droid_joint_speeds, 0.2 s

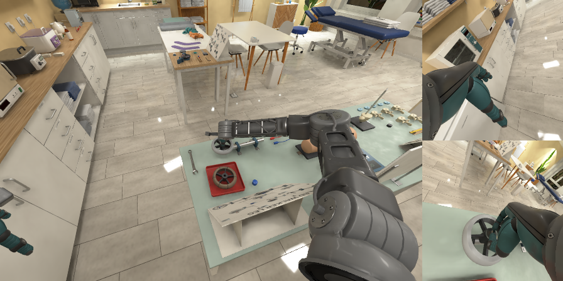R joints 13 83 -36 96 40 -67 96, 452 -628 92, 0 1 -100, 35 -94 -1, 2, tips 17 35 106, 18 59 107, 7 45 63, -10 42 56. L joints 81 25 -62 96 49 -97 58, 599 60 390, 0 0 -100, -100 0 0, 96, tips 15 12 123, 21 -106 124, 4 -106 125, -13 -107 122. Torso joints 522. Head -60 47. Camera 200 -69 766, 35 -59 -73, -86 -51 0

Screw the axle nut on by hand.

[0.70, -0.84, -0.02, -0.60, -0.18, -1.65, 1.11, 0.99, 0.000, 0.000, 0.000, 0.000, 0.000, 0.000, 0.000, 0.000, 0.000, 0.000, 0.000, 0.000, -0.01, 0.00, 0.00, 0.01, -0.01, 0.00, 0.01, 0.00, 0.000, 0.000, 0.000, 0.000, 0.000, 0.000, 0.000, 0.000, 0.000, 0.000, 0.000, 0.000, 0.006, 0.00, 0.00]
